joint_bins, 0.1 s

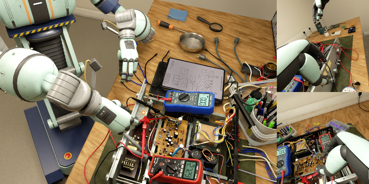R joints 97 0 -83 31 -67 62 -152, 714 93 313, -32 59 -74, 94 28 -19, 12, tips 15 28 124, 15 65 125, 6 43 74, -10 40 66. L joints 25 40 -12 140 42 -87 38, 479 187 214, 24 -25 -94, -94 17 -28, 36, tips 15 -21 125, 24 -73 126, 6 -72 125, -10 -40 66. Torso joints 371. Camera 1066 -112 879, -55 35 -75, 49 87 5

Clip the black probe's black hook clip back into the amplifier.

128 128 128 128 128 128 128 29 128 128 128 128 128 128 128 128 128 128 128 128 120 129 136 126 131 138 126 77 128 126 128 128 129 128 128 129 128 128 128 128 128
